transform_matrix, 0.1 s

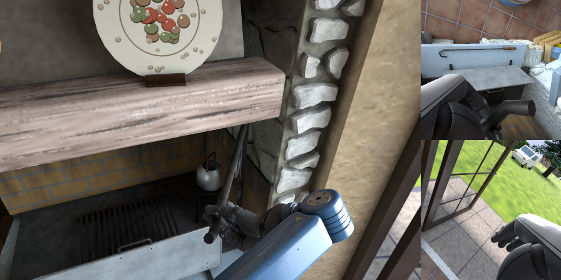R 794 31 1435, 0 0 -100, 100 0 0, 136, tips 21 -15 175, 30 148 177, 6 149 178, -18 150 173, -40 147 146. L 604 589 1269, -66 75 3, 4 -1 100, 0, tips 23 -54 175, 29 -72 177, 6 -71 176, -17 -82 172, -39 -77 155. Camera 442 124 1834, 26 78 -57, 95 -32 0
right matrix: 0.001 1.000 0.000 0.794 1.000 -0.001 -0.002 0.031 -0.002 0.000 -1.000 1.435; gripper: 0.136; thumb: 0.021 -0.015 0.175; index: 0.030 0.148 0.177; middle: 0.006 0.149 0.178; ring: -0.018 0.150 0.173; little: -0.040 0.147 0.146
left matrix: -0.752 0.038 -0.658 0.604 -0.659 -0.005 0.752 0.589 0.025 0.999 0.029 1.269; gripper: 0.000; thumb: 0.023 -0.054 0.175; index: 0.029 -0.072 0.177; middle: 0.006 -0.071 0.176; ring: -0.017 -0.082 0.172; little: -0.039 -0.077 0.155

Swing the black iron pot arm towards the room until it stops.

right matrix: 0.001 1.000 -0.001 0.795 1.000 -0.001 -0.001 0.031 -0.001 -0.001 -1.000 1.434
left matrix: -0.749 0.030 -0.662 0.612 -0.663 -0.006 0.749 0.586 0.018 1.000 0.024 1.270; thumb: 0.025 -0.082 0.164; index: 0.028 -0.057 0.171; middle: 0.006 -0.065 0.174; ring: -0.017 -0.079 0.171; little: -0.039 -0.076 0.154
